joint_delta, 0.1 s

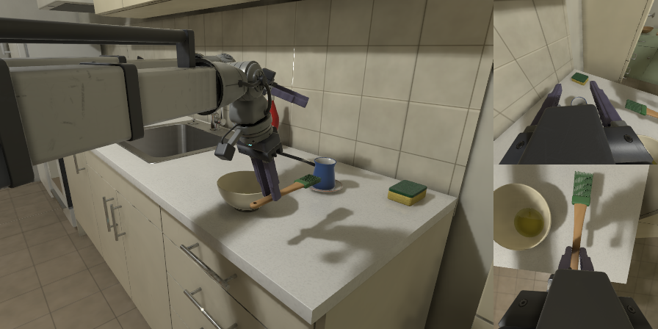R joints -18 91 117 -5 -71 15, 710 20 106, 34 2 -94, 7 -100 1, 16. L joints 13 202 202 68 -68 -81, 969 167 247, 56 -75 -35, -80 -59 0, 56. Torso joints 751. Camera 289 -399 381, 61 72 -34, 76 -65 0

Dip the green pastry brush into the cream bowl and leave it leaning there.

R501501501502496499484 L499500500494499503500 T506
